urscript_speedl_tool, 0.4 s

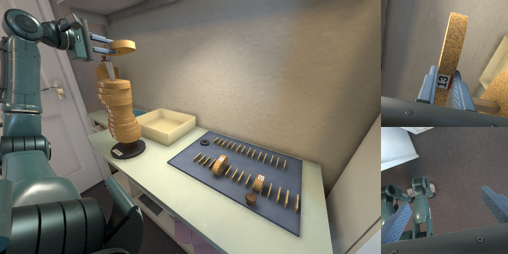R 448 206 -130, 0 100 0, 74 0 -67, 110. L -290 -40 579, 54 13 83, 3 98 -17, 21. Base. Head 42 26. Camera 428, 0 44 90, 100 0 0

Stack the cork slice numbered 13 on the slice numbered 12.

speedl(in_tool([0.000, 0.000, 0.000, 0.00, 0.00, 0.00]), a=5) # right
rq_move(0) # right
speedl(in_tool([-0.104, 0.024, -0.049, 0.26, 0.16, 0.28]), a=5) # left
rq_move(218) # left
set_base([0.000, 0.000, 0.000])
set_head([0.00, 0.00])
